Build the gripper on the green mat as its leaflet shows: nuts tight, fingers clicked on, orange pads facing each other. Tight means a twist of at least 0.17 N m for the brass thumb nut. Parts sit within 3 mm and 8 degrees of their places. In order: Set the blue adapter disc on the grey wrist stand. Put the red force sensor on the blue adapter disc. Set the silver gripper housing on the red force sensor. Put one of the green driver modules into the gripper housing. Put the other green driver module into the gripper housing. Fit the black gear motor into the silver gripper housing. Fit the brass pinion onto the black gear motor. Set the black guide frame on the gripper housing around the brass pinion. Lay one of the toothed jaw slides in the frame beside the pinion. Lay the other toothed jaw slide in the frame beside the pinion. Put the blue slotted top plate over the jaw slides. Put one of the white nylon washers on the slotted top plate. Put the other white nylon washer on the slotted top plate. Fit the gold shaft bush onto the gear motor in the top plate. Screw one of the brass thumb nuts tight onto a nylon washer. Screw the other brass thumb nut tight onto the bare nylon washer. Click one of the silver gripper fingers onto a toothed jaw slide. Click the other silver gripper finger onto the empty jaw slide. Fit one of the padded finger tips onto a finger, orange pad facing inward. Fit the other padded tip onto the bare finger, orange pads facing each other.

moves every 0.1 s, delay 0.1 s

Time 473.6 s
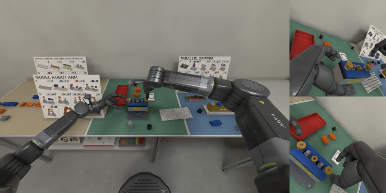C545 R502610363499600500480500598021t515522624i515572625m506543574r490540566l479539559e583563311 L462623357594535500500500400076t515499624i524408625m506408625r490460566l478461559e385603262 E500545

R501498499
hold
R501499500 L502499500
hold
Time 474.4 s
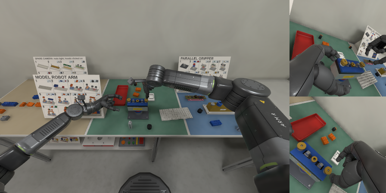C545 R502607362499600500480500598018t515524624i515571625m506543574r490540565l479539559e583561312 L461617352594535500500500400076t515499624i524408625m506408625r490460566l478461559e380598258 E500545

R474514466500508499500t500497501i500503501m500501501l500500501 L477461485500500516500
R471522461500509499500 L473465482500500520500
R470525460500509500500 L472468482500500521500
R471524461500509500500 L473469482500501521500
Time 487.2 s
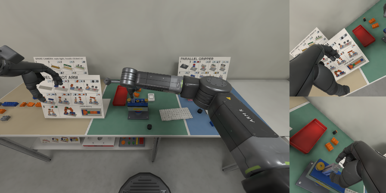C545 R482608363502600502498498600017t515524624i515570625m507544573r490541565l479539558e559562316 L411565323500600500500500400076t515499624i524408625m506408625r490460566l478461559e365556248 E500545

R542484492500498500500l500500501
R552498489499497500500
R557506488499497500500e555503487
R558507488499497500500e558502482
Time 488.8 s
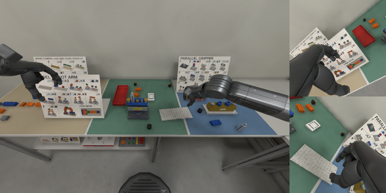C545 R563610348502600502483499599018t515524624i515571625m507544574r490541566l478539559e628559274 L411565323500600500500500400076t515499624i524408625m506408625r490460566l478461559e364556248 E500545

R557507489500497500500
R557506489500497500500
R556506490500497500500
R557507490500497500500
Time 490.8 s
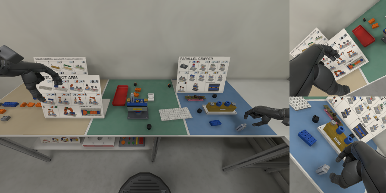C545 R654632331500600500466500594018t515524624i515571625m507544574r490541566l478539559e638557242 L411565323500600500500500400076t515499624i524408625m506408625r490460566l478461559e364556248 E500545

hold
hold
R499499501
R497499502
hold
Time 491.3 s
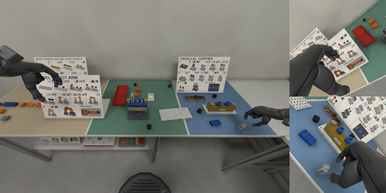C545 R654632331501600500466500594018t515524624i515571625m507544574r490541566l478539559e638557243 L411565323500600500500500400076t515499624i524408625m506408625r490460566l478461559e364556248 E500545

hold
hold
R498503500500504500500
R496508499500508500500
R495512499500511500500
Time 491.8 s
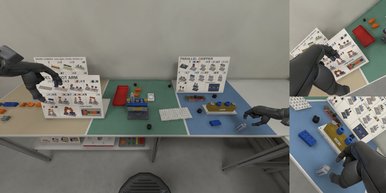C545 R653632332500600501467500594018t515524624i515571625m507544574r490541566l478539559e638557243 L411565323500600500500500400076t515499624i524408625m506408625r490460566l478461559e364556248 E500545

R495514499500512500500
R496517499500510500500
R497520499500507500500t500502500i500497500
R498518500t500504500i500495500
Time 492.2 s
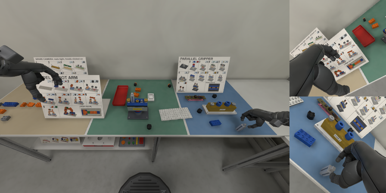C545 R652638331500600500481500598018t515524624i515571625m507544574r490541566l478539559e638557241 L411565323500600500500500400076t515499624i524408625m506408625r490460566l478461559e364556248 E500545

R499514500i500495500
R499508500t500503501i500495500
Rt499503501i500495500
Rt499503500i500495500
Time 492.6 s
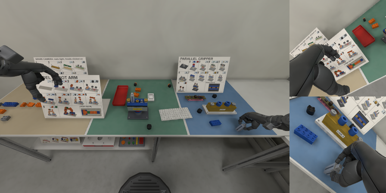C545 R651644331500600500484500599012t515527624i515565626m507544574r490541566l478539559e638559243 L411565323500600500500500400076t515499624i524408625m506408625r490460566l478461559e364556248 E500545

R500500500t500505500i501494500
Rt500501500i501494500
Rt501511497i502490497m500500499r500500499l501500499
Rt502522493i503481492m500500497r500500497l501500498
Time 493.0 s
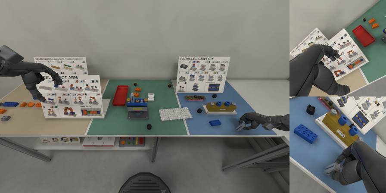C545 R651645331500600501484499599008t515529625i516561626m507544574r490541566l478539559e638559243 L411565323500600500500500400076t515499624i524408625m506408625r490460566l478461559e364556248 E500545

Rt503530488i504474487l501500497
Rm500500497r500500497
R499495501t503530488i504473487m500500497r500500497l501500497
R499489501m500500497r500500497
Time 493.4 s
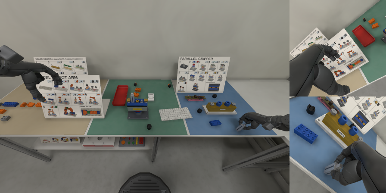C545 R651645331500600500484500599005t514531624i518560626m507544571r490540563l479539557e638559243 L411565323500600500500500400076t515499624i524408625m506408625r490460566l478461559e364556248 E500545

R496482501t506528489m500500497r500500497l500501498
R489477502500501500500t507529488m500500497r500500497l500500498
R477477505
R466481508500501500500t508529488m500500497r500501497l500501498
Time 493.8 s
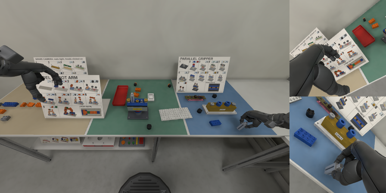C545 R650639331500600500485500599005t513531624i517560625m507544567r490540560l479539554e638557241 L411565323500600500500500400076t515499624i524408625m506408625r490460566l478461559e364556248 E500545

R455485511500501500500
R448486512
R445486512500501500500m500501498r499501499l500501499
R444486512500502500500
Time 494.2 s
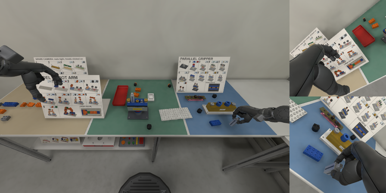C545 R634633335500600500486500599005t515531624i517560625m507544564r491541557l479540552e638556239 L411565323500600500500500400076t515499624i524408625m506408625r490460566l478461559e364556248 E500545

R444486513
R444487513r500501499l500501500
R445487512500502500500e497504522 Le499500500
R444486512e497504526
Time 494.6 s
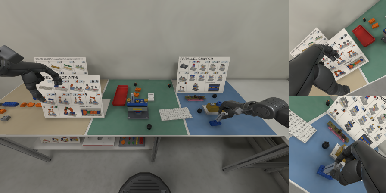C545 R612628340501600501487500599006t516531624i517560625m507545563r490542556l478541551e638558244 L411565323500600500500500400076t515499624i524408625m506408625r490460566l478461559e364556248 E500545

R444485513e494503532 Le499500501
R444487512500501501500
R444486512500502501500
R445487511
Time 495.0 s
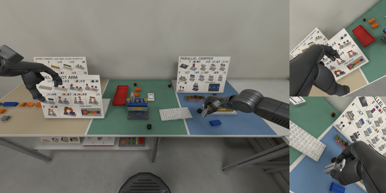C545 R590622344501600501489499599006t516531624i517560625m507545563r490543556l478542551e636559255 L411565323500600500500500400076t515499624i524408625m506408625r490460566l478461559e364556248 E500545

R445486512500501500500
R445486512500501500500
R444486512500502500500
R444486512e472499547
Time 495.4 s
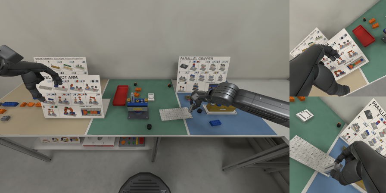C545 R568617349500600501491499600006t516531624i517560625m507545563r490543556l478542551e630562271 L411565323500600500500500400076t515499624i524408625m506408625r490460566l478461559e364556248 E500545

R444486512500501500500
R445486512500501499500
R445486512500502500500
R445486511
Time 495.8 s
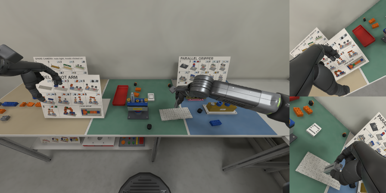C545 R546612353501600500493500600006t516531624i517560625m507545563r490543556l478542551e617561289 L411565323500600500500500400076t515499624i524408625m506408625r490460566l478461559e364556248 E500545

R445486511500501500500
R446486511500501500500e452494534
R445485511501501500500e449492531
R446486511501502500500e448491527
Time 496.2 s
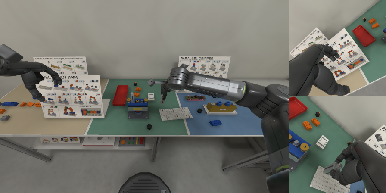C545 R524607358501600500495500600006t516531624i517560625m507545563r490543556l478542551e600561304 L411565323500600500500500400076t515499624i524408625m506408625r490460566l478461559e364556248 E500545

R448487510e450493522
R453487510e453494517
R462494507e460498512
R474504505501501500500e472502507
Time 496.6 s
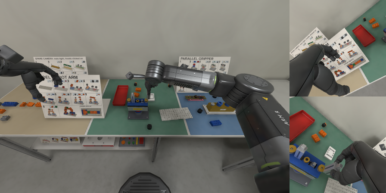C545 R504602362501600500497500600006t516531624i517560625m507545563r490543556l478542551e581558313 L411566323500600500500500400076t515499624i524408625m506408625r490460566l478461559e365556248 E500545

R487511502e483504504
R495508501e491504502
hold
R500499499500500501500
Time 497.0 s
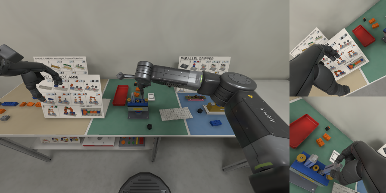C545 R496605364502600501498499600006t516531624i517560625m507545563r490543556l478542551e573558315 L411565323500600500500500400076t515499624i524408625m506408625r490460566l478461559e365556248 E500545

hold
hold
hold
hold
hold
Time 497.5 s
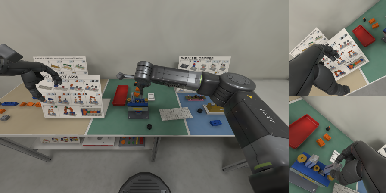C545 R496605364501600501498499600006t516531624i517560625m507545563r490543556l478542551e573559315 L411565323500600500500500400076t515499624i524408625m506408625r490460566l478461559e365556248 E500545

R503499498
R503499497
hold
hold
hold
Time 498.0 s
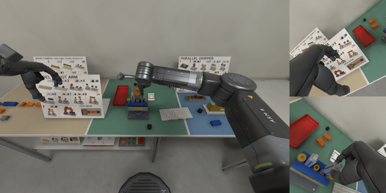C545 R496605364501600501498499600006t516531624i517560625m507545563r490543556l478542551e573559315 L411565323500600500500500400076t515499624i524408625m506408625r490460566l478461559e365556248 E500545

R501499499500501500500
R501501499500502500500
R501503499500502499500
R501505499500502499500
R500505499500502499500
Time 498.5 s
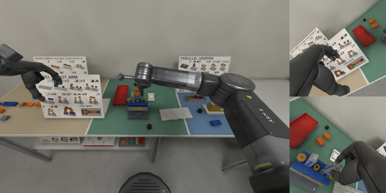C545 R496606364502600501500499600006t516531624i517560625m507545563r490543556l478542551e572559315 L411565323500600500500500400076t515499624i524408625m506408625r490460566l478461559e365556248 E500545

R500505499500502500500
R500504499
R501504499
R501504499
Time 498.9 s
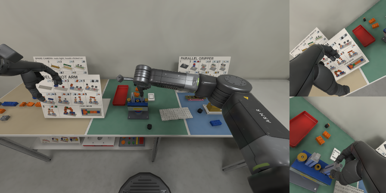C545 R496608364502600500503500600006t516531624i517560625m507545563r490543556l478542551e571561315 L411565323500600500500500400076t515499624i524408625m506408625r490460566l478461559e365556248 E500545

R502504499
R502504499
hold
hold
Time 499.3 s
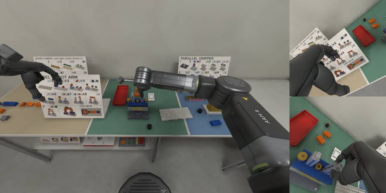C545 R496610364502600500502500600006t516531624i517560625m507545563r490543556l478542551e571562315 L411565323500600500500500400076t515499624i524408625m506408625r490460566l478461559e365556248 E500545

hold
hold
R503499498
R504499498
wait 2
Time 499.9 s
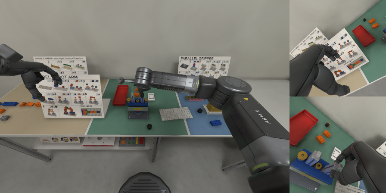C545 R497611363502600500502500600006t517531624i517560625m507545563r490543556l478542551e572562315 L411565323500600500500500400076t515499624i524408625m506408625r490460566l478461559e365556248 E500545

R500500499
hold
hold
hold
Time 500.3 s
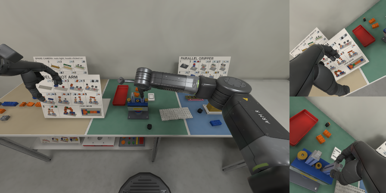C545 R497611363502600500502500600006t517531624i517560625m507545563r490543556l478542551e572562315 L411565323500600500500500400076t515499624i524408625m506408625r490460566l478461559e365556248 E500545

hold
R501501499
R501503499
R501505499
R501504499
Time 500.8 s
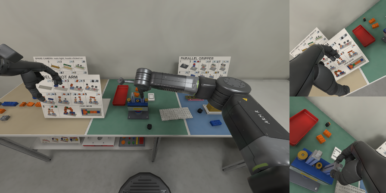C545 R496612363502600500502500600006t517531624i517560625m507545563r490543556l478542551e572563315 L411565323500600500500500400076t515499624i524408625m506408625r490460566l478461559e365556248 E500545

R502505499
R502506499
R502507500
R502508499
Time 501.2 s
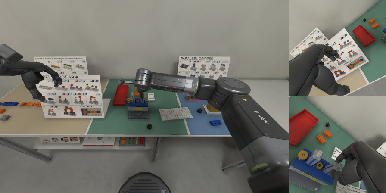C545 R496612364502600501502499600006t517531624i517560625m507545563r490543556l478542551e572563315 L411565323500600500500500400076t515499624i524408625m506408625r490460566l478461559e365556249 E500545

R502509499
R502510499
R502511499
L501499501
